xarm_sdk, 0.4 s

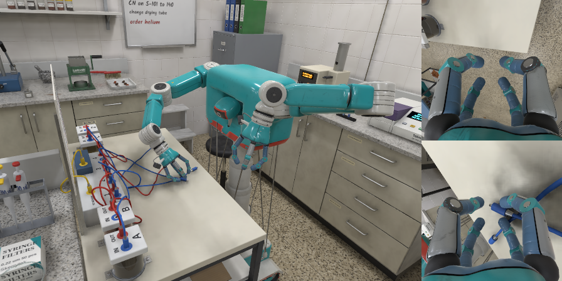R 385 121 29, -45 46 -76, -14 -88 -45, 34, tips 0 -24 123, 24 0 123, 0 24 123, -24 0 124. L 325 441 244, 31 1 -95, -67 -70 -22, 34, tips 0 24 123, 23 0 123, 0 -24 123, -23 0 123. Base. Camera 760 979 649, -45 -78 -44, -87 49 4
right.set_servo_cartesian([385.2, 120.8, 29.1, -149.3, 27.5, 6.4])
right.set_gripper_position(228)
right.move_thumb(0.0, -23.6, 123.3)
right.move_index(24.1, 0.0, 123.3)
right.move_middle(0.0, 23.7, 123.4)
right.move_ring(-24.5, 0.0, 123.8)
left.set_servo_cartesian([324.9, 440.5, 243.9, -166.8, -12.0, -46.6])
left.set_gripper_position(230)
left.move_thumb(0.0, 23.9, 123.3)
left.move_index(23.4, 0.0, 122.8)
left.move_middle(0.0, -23.6, 122.7)
left.move_ring(-23.2, 0.0, 123.1)
base.move(0.0, 0.0, 0.0)

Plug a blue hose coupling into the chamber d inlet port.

right.set_servo_cartesian([384.5, 120.2, 17.2, -149.3, 27.4, 6.4])
right.move_thumb(0.0, -23.5, 123.3)
right.move_index(24.0, 0.0, 123.3)
right.move_middle(0.0, 24.1, 123.1)
right.move_ring(-24.7, 0.0, 123.7)
left.set_servo_cartesian([325.0, 440.6, 243.8, -166.9, -12.1, -46.6])
left.set_gripper_position(232)
left.move_index(23.3, 0.0, 122.8)
left.move_middle(0.0, -23.9, 122.9)
left.move_ring(-23.6, 0.0, 123.2)
base.move(0.1, 0.0, 0.0)
